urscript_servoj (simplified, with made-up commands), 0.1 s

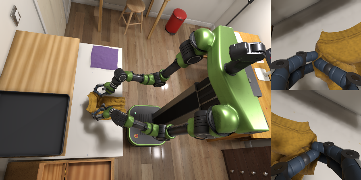R joints -8 4 110 31 -81 55, 628 -97 929, 80 2 -60, 32 -86 40, 0, tips 0 -3 140, 12 2 142, -12 7 145. L joints -12 5 109 28 -78 59, 628 75 928, 80 0 -60, -30 -87 -40, 0, tips 0 6 141, 12 -5 144, -12 -7 144. Torso joints 616. Base. Camera 629 365 2041, -24 -40 -89, -97 3 25
right: servoj([-0.1473, 0.0759, 1.9131, 0.5346, -1.4141, 0.9600])
right: rq_move(255)
right: set_thumb([0.000, -0.003, 0.140])
right: set_index([0.012, 0.002, 0.142])
right: set_middle([-0.012, 0.007, 0.145])
left: servoj([-0.2116, 0.0819, 1.9024, 0.4884, -1.3677, 1.0226])
left: rq_move(255)
left: set_thumb([0.000, 0.006, 0.141])
left: set_index([0.012, -0.005, 0.144])
left: set_middle([-0.012, -0.007, 0.144])
set_torso([0.616])
set_base([0.000, 0.000, 0.0000])

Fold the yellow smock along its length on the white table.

right: servoj([-0.1601, -0.0467, 2.0222, 0.5094, -1.3379, 0.8275])
right: set_thumb([0.000, 0.015, 0.130])
right: set_index([0.012, -0.010, 0.136])
right: set_middle([-0.012, -0.013, 0.134])
left: servoj([-0.2371, -0.0362, 2.0116, 0.4478, -1.2994, 0.9089])
left: set_thumb([0.000, -0.013, 0.130])
left: set_index([0.012, 0.010, 0.136])
left: set_middle([-0.012, 0.010, 0.135])
